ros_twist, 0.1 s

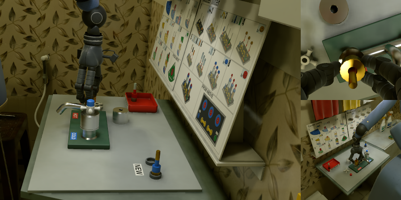R 502 70 97, 0 0 -100, -10 -100 0, 30, tips 0 -26 176, 15 27 178, -15 27 178. Camera 816 -1072 510, -9 94 -33, 99 13 10

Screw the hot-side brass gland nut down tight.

twist: {linear: {x: 0.003, y: 0.000, z: -0.009}, angular: {x: -0.03, y: -0.02, z: -1.77}}
gripper: {position: 0.016}
thumb: {thumb_x: 0.000, thumb_y: 0.000, thumb_z: 0.000}
index: {index_x: 0.000, index_y: 0.000, index_z: 0.000}
middle: {middle_x: 0.000, middle_y: 0.000, middle_z: 0.000}
